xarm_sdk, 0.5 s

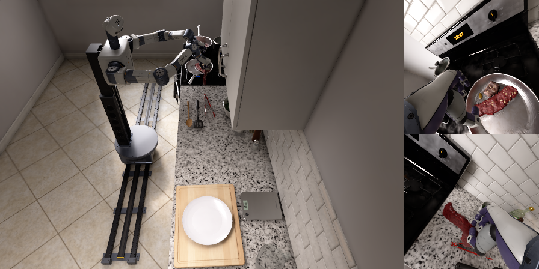R 721 -32 232, 1 0 -100, 100 -9 1, 0, tips 17 43 104, 18 58 109, 6 45 63, -10 43 56, -22 41 51. L 681 293 185, 0 0 -100, -87 -50 0, 35, tips 15 -13 111, 15 -81 112, 6 -44 75, -10 -40 66, -21 -39 60. Base. Camera 664 -1693 1333, 1 67 -75, 100 -1 1
right.set_servo_cartesian([720.6, -31.7, 231.6, 179.6, 0.0, 85.0])
right.set_gripper_position(0)
right.move_thumb(17.2, 43.2, 103.8)
right.move_index(18.2, 57.8, 109.1)
right.move_middle(6.2, 45.2, 62.8)
right.move_ring(-10.1, 43.3, 55.8)
right.move_little(-21.8, 41.4, 50.8)
left.set_servo_cartesian([680.8, 293.1, 184.8, -180.0, 0.0, -60.3])
left.set_gripper_position(309)
left.move_thumb(14.5, -12.6, 110.9)
left.move_index(14.9, -81.1, 111.8)
left.move_middle(6.1, -43.9, 74.6)
left.move_ring(-9.8, -40.3, 66.3)
left.move_little(-21.3, -39.1, 59.8)
base.move(0.0, 0.0, 0.0)

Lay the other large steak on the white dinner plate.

right.set_servo_cartesian([720.4, -31.7, 232.0, 179.6, 0.0, 85.0])
right.move_thumb(19.8, 56.1, 96.5)
right.move_index(22.2, 41.0, 97.8)
right.move_middle(6.1, 45.3, 62.8)
right.move_ring(-10.2, 43.5, 55.6)
right.move_little(-21.4, 41.5, 50.7)
left.set_servo_cartesian([680.8, 281.3, 146.9, -180.0, 0.0, -60.3])
left.move_thumb(14.5, -12.4, 110.9)
left.move_index(14.6, -81.2, 111.7)
left.move_middle(6.1, -44.0, 74.6)
left.move_ring(-9.9, -40.2, 66.8)
left.move_little(-20.7, -38.6, 59.9)
base.move(0.0, 0.1, 0.0)
